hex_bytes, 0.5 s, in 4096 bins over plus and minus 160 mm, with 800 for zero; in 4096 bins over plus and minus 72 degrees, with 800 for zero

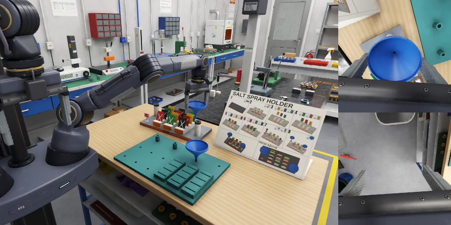R -281 219 431, 0 100 0, 65 0 76, 110. L 139 399 1052, -1 100 0, -91 -1 -41, 99. Base. Camera 601, 0 39 92, 100 0 0

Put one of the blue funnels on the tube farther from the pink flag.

8027FB7FF80080080000080376684F8028037F530F800800800
